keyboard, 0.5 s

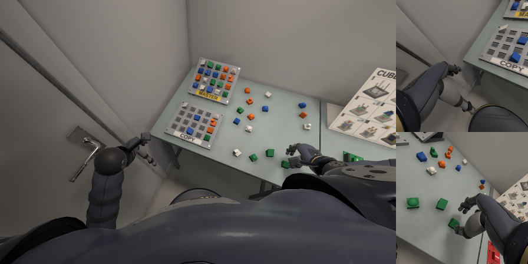R 386 576 186, 0 100 1, 27 -1 96, 39, tips 15 20 124, 24 74 125, 6 74 125, -10 40 66, -21 39 60. L -204 559 209, 33 94 1, 52 -17 -84, 96, tips 15 12 123, 21 -106 124, 4 -106 125, -13 -107 122, -28 -104 102. Base. Camera 652, 0 88 48, 100 0 0

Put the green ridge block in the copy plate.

R> d12 f19 s4 e3 x1
